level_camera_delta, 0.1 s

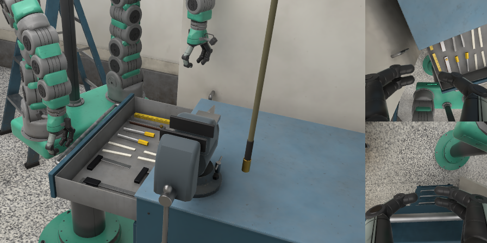R -366 874 1224, 0 100 0, 33 0 94, 30, tips 0 -24 130, 12 23 131, -12 23 131. L 90 657 1511, 0 100 0, -69 0 -73, 42, tips 0 30 130, 12 -29 131, -12 -29 131. Camera 917, 3 52 86, 100 -6 0

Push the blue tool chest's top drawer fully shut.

R503500499t500500500i500500500m500500500 L500500500500500500501t500500500i500500500m500500500
